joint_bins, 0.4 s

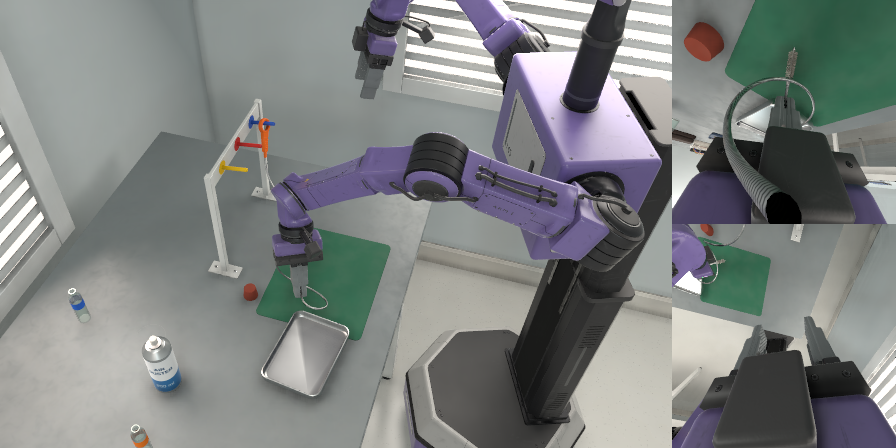R joints 133 53 82 117 75 118 -160, 415 -173 363, 21 2 -98, 7 -100 0, 56. L joints 113 -14 22 65 -19 -76 -13, 565 100 48, -1 38 -92, -99 -16 -5, 3. Torso joints 787. Base. Camera 551 924 1131, -5 -68 -73, -100 6 1

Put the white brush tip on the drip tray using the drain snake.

128 128 128 128 128 128 128 152 127 129 126 125 135 119 135 1 128 128 128 128
